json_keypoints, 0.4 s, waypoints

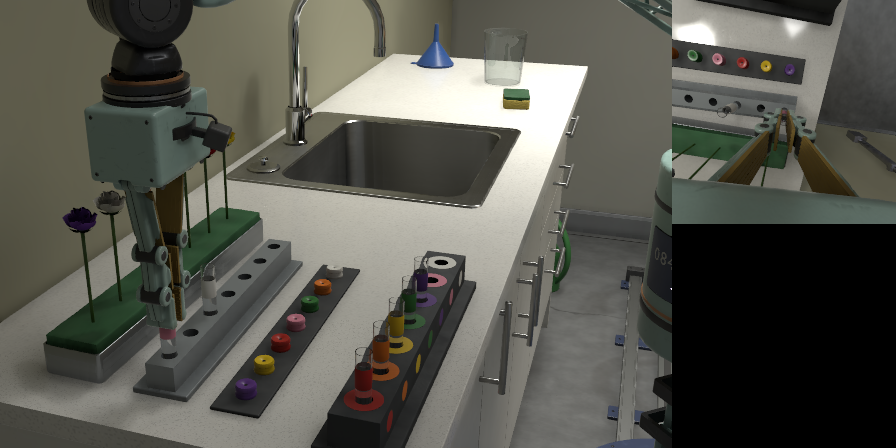R 1044 168 105, 0 0 -100, 64 77 0, 9. Base. Camera 1194 1057 562, -35 -86 -38, -93 37 0
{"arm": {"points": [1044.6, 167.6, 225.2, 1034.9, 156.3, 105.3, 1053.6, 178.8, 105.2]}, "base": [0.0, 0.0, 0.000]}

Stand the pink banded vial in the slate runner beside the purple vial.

{"arm": {"points": [1036.5, 166.8, 282.7, 1029.9, 159.1, 162.7, 1042.7, 174.4, 162.7]}}
